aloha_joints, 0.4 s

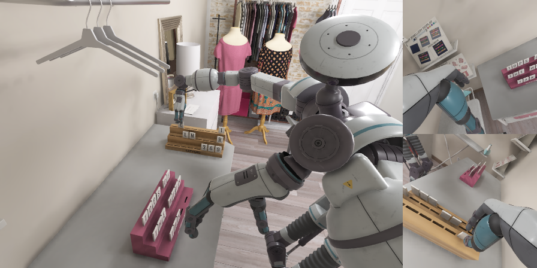R joints 105 71 -92 56 124 -81 -99, 659 -712 181, -3 -13 -99, 20 97 -13, 15, tips 22 41 154, 30 77 155, 6 75 155. L joints 33 79 30 140 84 -98 44, 459 380 495, -1 -1 -100, -100 1 1, 119, tips 21 14 152, 30 -130 154, 6 -130 154. Torso joints 459. Base. Camera 529 699 894, -1 -87 -50, -100 -2 5
[0.584, 1.371, 0.516, 2.450, 1.473, -1.707, 0.773, 1.00, 0.021, 0.014, 0.152, 0.030, -0.130, 0.154, 0.006, -0.130, 0.154, 1.829, 1.236, -1.607, 0.977, 2.156, -1.421, -1.731, 0.13, 0.022, 0.041, 0.154, 0.030, 0.077, 0.155, 0.006, 0.075, 0.155, 0.459, 0.000, 0.000, 0.000]

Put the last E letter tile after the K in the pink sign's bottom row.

[0.584, 1.372, 0.515, 2.450, 1.473, -1.706, 0.774, 1.00, 0.021, 0.013, 0.152, 0.030, -0.130, 0.154, 0.006, -0.130, 0.154, 1.802, 1.226, -1.602, 0.957, 2.163, -1.408, -1.753, 0.00, 0.021, 0.049, 0.154, 0.030, 0.069, 0.155, 0.006, 0.068, 0.155, 0.459, 0.000, 0.000, 0.000]
